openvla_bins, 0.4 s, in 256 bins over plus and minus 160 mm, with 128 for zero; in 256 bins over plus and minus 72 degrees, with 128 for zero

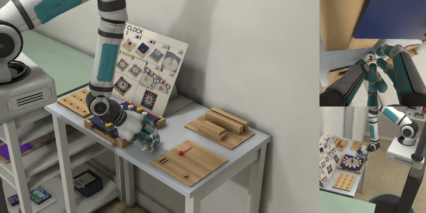R -25 121 1605, 68 53 51, 68 -71 -18, 25, tips 0 28 101, 23 -7 147, 10 13 146, -10 14 146, -24 -8 147. Base. Camera 923, -1 -87 -49

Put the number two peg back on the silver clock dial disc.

129 130 130 128 128 128 40 128 128 127 128 128 128 128 128 128 128 128 128 128 128 128 128 128 128
